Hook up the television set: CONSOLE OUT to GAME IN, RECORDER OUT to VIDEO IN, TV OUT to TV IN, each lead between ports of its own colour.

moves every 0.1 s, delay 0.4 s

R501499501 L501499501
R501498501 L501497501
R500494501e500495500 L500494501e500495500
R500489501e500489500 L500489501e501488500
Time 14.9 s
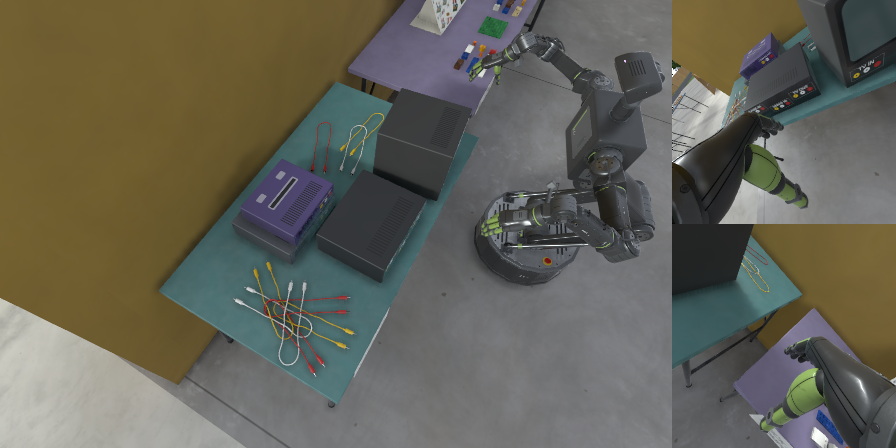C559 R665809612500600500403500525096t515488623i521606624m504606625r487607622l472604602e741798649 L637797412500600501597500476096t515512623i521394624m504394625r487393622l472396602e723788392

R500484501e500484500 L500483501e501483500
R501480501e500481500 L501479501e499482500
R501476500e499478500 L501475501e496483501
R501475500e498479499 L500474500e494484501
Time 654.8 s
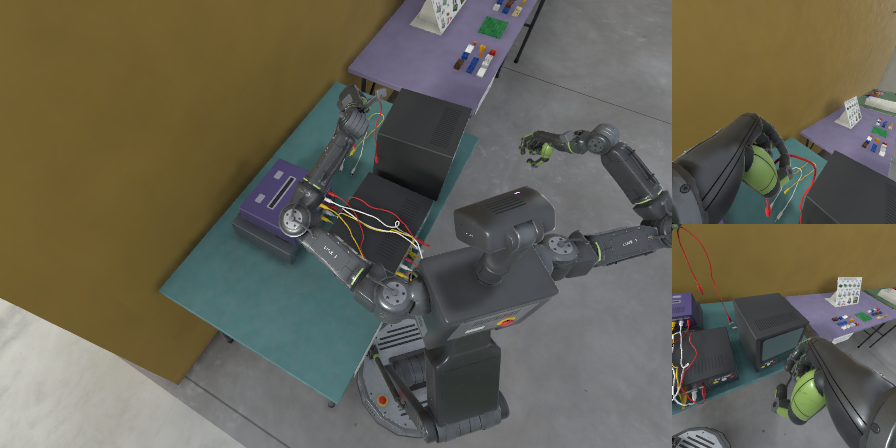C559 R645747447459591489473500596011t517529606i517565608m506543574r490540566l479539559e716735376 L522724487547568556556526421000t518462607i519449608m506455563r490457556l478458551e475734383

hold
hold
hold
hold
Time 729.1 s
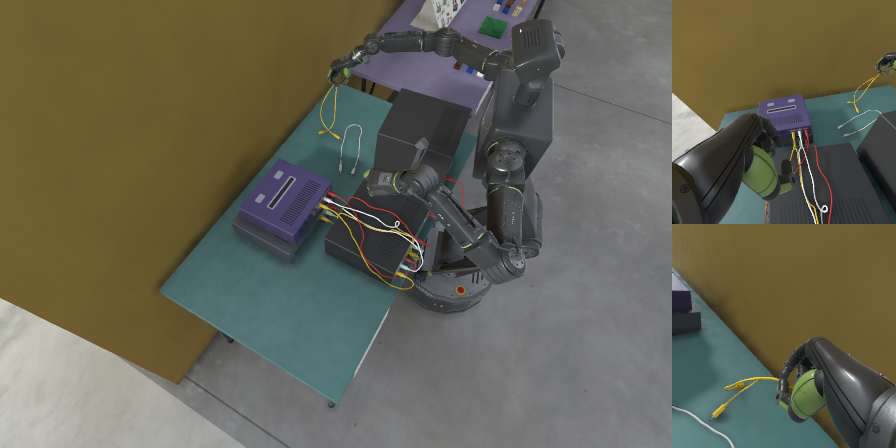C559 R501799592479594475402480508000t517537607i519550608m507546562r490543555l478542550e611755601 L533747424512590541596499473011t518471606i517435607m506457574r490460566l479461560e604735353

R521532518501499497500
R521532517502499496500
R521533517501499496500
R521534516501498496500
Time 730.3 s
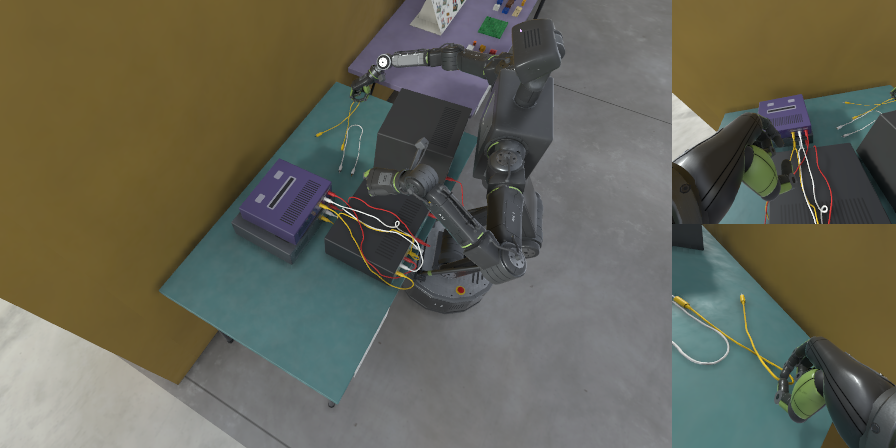C559 R527843614496598479400496502000t517537607i520550608m507546563r490543555l478542550e618773598 L533747425512591541596499473011t518471606i517435608m506457574r490460566l479461560e604735353

Rt500498499i499507499m499499506r500499503l501499503
Rt500492500i498514500m499499509r500498508l501497507
Rt500490502i498515501m500500506r500498505l501498504
Ri499509501r500499503
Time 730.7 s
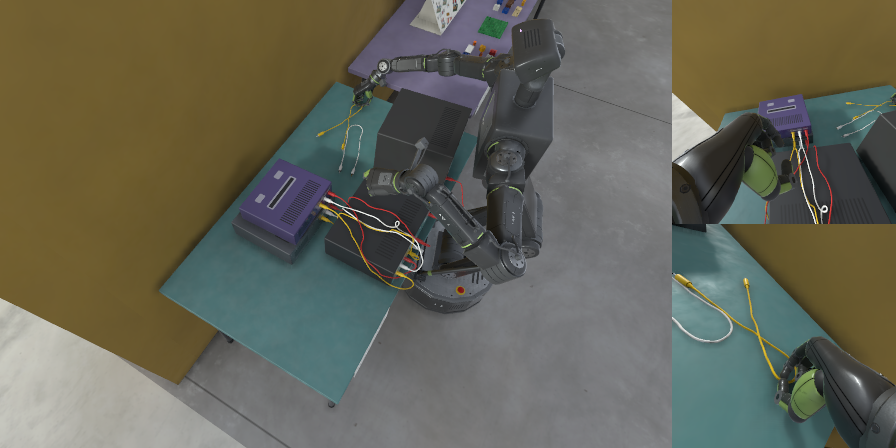C559 R529850615500598479400500501000t517537607i520550608m507546563r490543555l478542550e615775595 L533747425512591541596499473011t518471606i517435607m506457574r490460566l479461560e604735353

Rt500497499m500500502r500500502l500500502
Rm500499503l500500502
Rt500500499r500500502
Rr500500502l500500502
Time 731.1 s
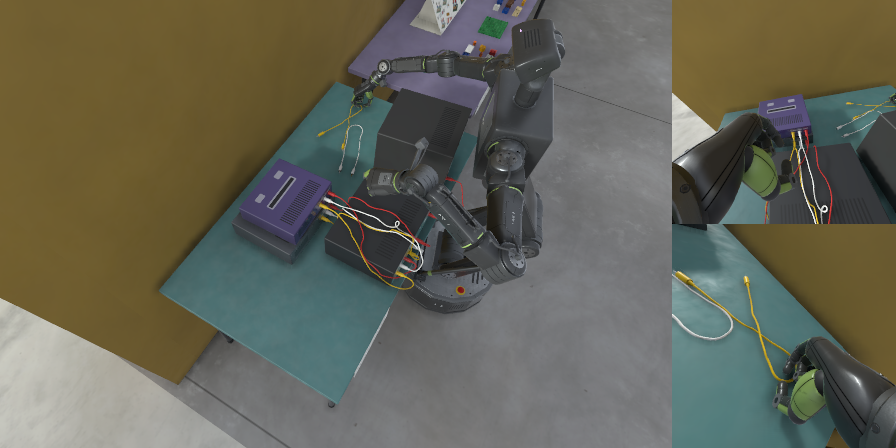C559 R530850615500598479400500501010t517530608i518564608m506544572r490541563l479540556e615775595 L533747425512591541596499473011t518471606i517435607m506457574r490460566l479461560e604735353

hold
hold
hold
hold
hold
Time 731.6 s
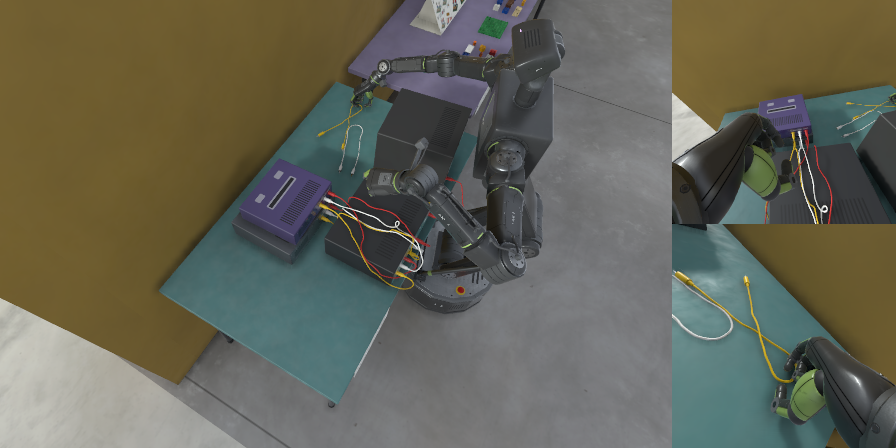C559 R530850615500598479400500501011t518528607i518566608m506543574r490541566l478539560e615775595 L533747425512590541596499473011t518471606i517435607m506457574r490460566l479461560e604735353

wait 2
R501498499
hold
R501499500
hold
R501498500
R501493499
R501488498e504491509
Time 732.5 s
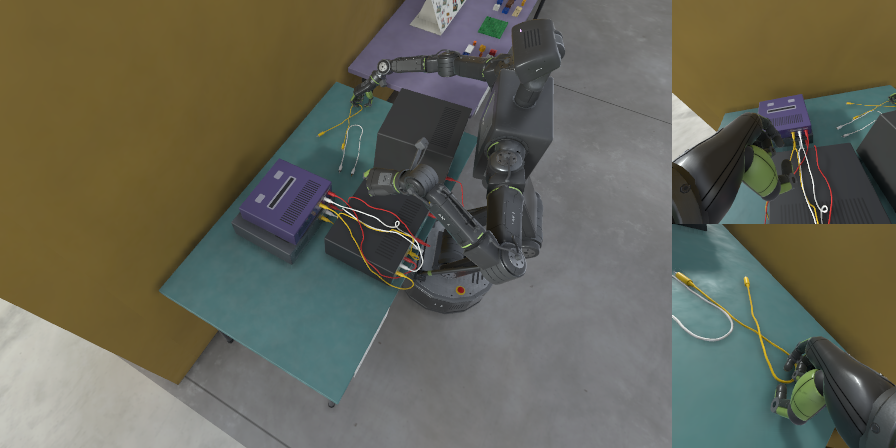C559 R530850615500598479400500501011t518528607i518566608m506543574r490541566l478539560e615775595 L533747425512590541596499473011t518471606i517435608m506457574r490460566l479461560e604735353

R501483496500499500500
R501480492499498499500
R501480482498496499500
R501483472496495498500
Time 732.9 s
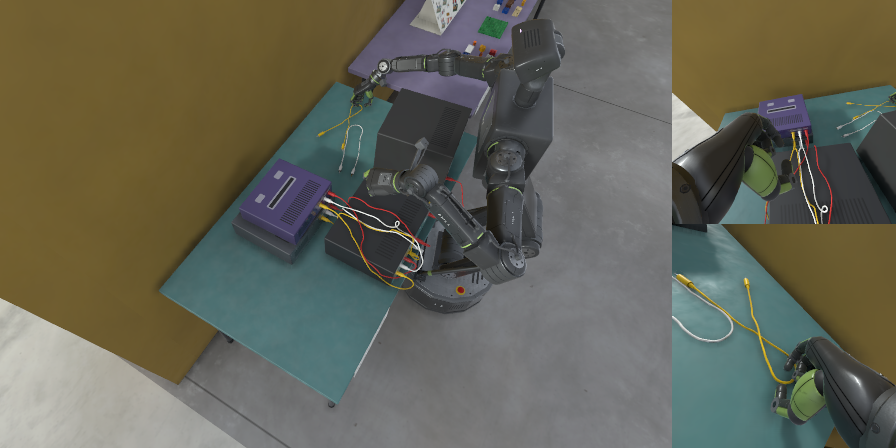C559 R529848615500598479400500501011t518528607i518566608m506543574r490541566l478539560e617773597 L533747425512590541596499473011t518471606i517435607m506457574r490460566l479461560e604735353

R501490464495494498500
R501498459495494498500
R503506461496495498500
R504510465497496499500
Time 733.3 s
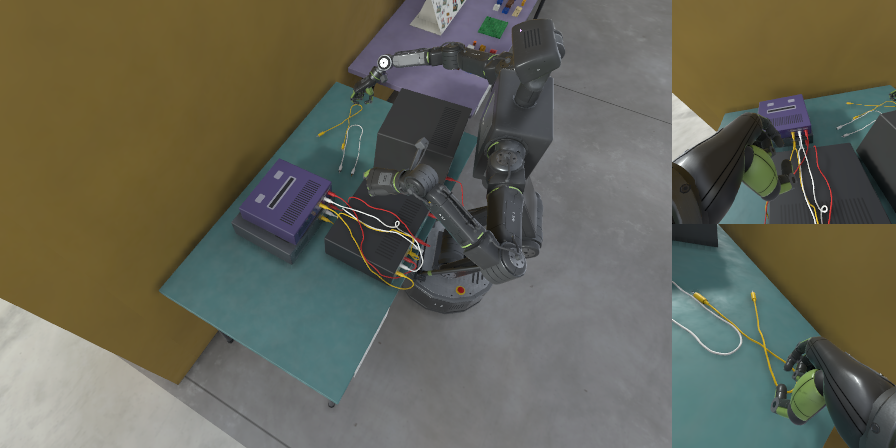C559 R530840607503597476400502496011t518528607i518566608m506543574r490541566l478539560e620769601 L533747425512591541596499473011t518471606i517435607m506457574r490460566l479461560e604735353

R504511473
R504510480499499500500e499501499
R503506489e498500499
hold
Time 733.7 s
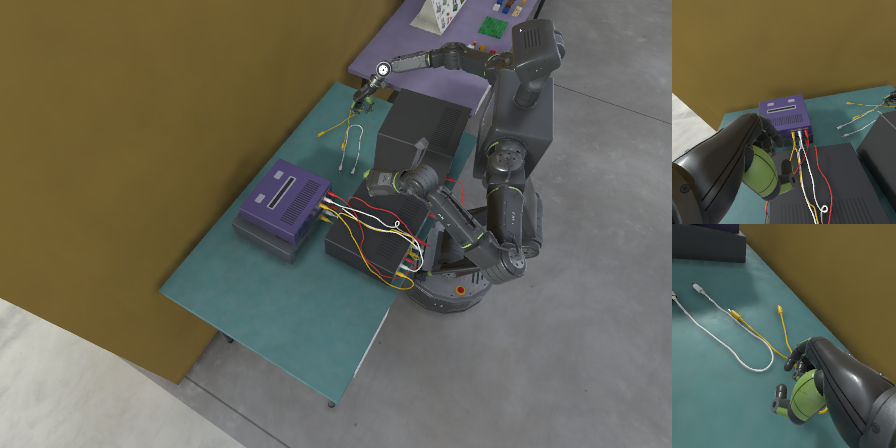C559 R530842590507595471401504488011t518528607i518566608m506543574r490541566l478539560e621771601 L533747424512590541596499473011t518471606i517435607m506457574r490460566l479461560e604735353

hold
hold
hold
R500500496
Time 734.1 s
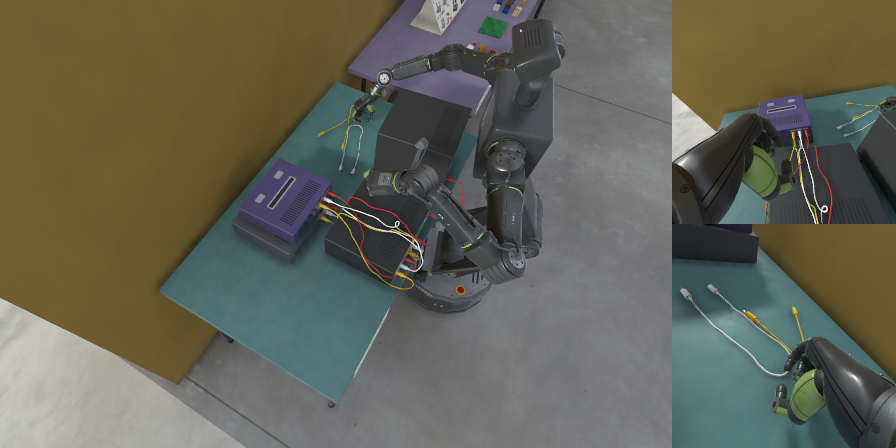C559 R531845585507595471401504487011t518528607i518566608m506543574r490541566l478539560e621771600 L533747424512590541596499473011t518471606i517435608m506457574r490460566l479461560e604735353

R498501491
R497504487499500500500
R497506487
R499508491
R501510496
R501509499
